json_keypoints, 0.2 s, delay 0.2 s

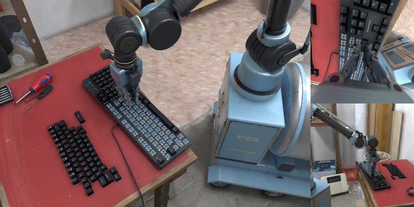R 722 321 49, 0 0 -100, -63 -78 0, 15. Camera 533 871 763, 11 -60 -79, -98 -19 1
{"arm": {"points": [722.2, 320.3, 168.8, 733.4, 334.0, 48.9, 711.5, 307.1, 48.7]}}

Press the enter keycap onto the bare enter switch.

{"arm": {"points": [721.2, 319.8, 169.7, 737.0, 339.3, 49.8, 705.8, 300.7, 49.6]}}
